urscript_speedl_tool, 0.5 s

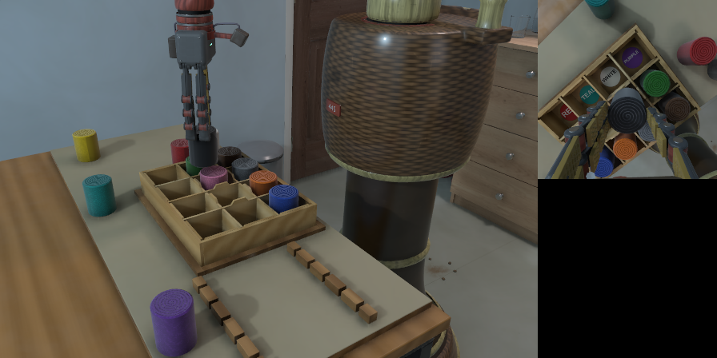R -131 305 836, -1 100 1, 10 -1 99, 54. Base. Camera 1257, 0 45 89, 100 0 0

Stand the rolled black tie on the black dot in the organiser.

speedl(in_tool([-0.109, -0.095, 0.021, 0.00, 0.00, 0.00]), a=5)
rq_move(159)
set_base([0.000, 0.000, 0.000])
